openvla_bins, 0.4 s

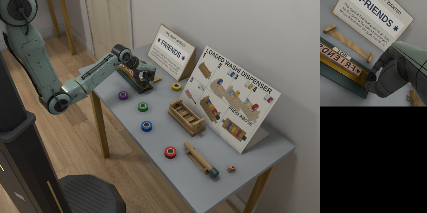R -81 -125 1504, 0 72 69, 82 -39 41, 12, tips 20 34 148, 21 75 150, 8 55 76, -14 52 67. Base. Camera 996, 1 -73 -69

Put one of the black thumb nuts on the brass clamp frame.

128 128 128 128 128 128 40 128 124 128 128 133 128 128 128 128 128 128 128 128 128 128
